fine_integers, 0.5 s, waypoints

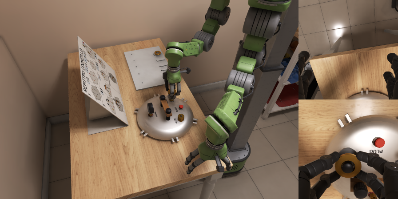R 383 85 886, 0 0 -100, -11 99 0, 26, tips 19 -21 146, 18 21 146, -18 21 146, -18 -22 146. L 356 552 938, 0 -1 -100, 100 -8 0, 126, tips 18 74 147, 18 -74 147, -18 -74 147, -18 74 147. Base. Camera 613 937 1730, -8 -69 -72, -99 15 -3
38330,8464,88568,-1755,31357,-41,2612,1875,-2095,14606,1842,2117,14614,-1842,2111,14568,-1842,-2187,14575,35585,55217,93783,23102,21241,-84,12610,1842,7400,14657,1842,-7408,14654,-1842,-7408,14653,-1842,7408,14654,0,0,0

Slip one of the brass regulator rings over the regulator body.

38344,8525,85859,-1614,31426,49,1118,1852,-1174,14304,1942,712,14189,-1742,809,14166,-1742,-888,14175,35591,55163,93826,23181,21181,-61,12610,1842,7400,14657,1842,-7409,14653,-1842,-7409,14653,-1842,7408,14653,-35,-7,1
